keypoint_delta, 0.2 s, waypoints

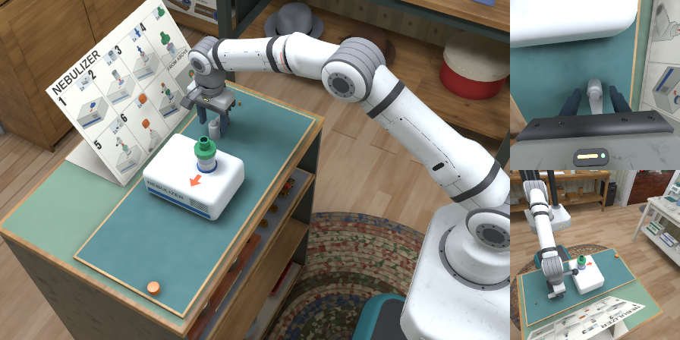R -119 1045 979, -1 100 0, -87 -1 49, 54. Camera 1105, -1 79 62, 100 1 0

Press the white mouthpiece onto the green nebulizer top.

R500516500
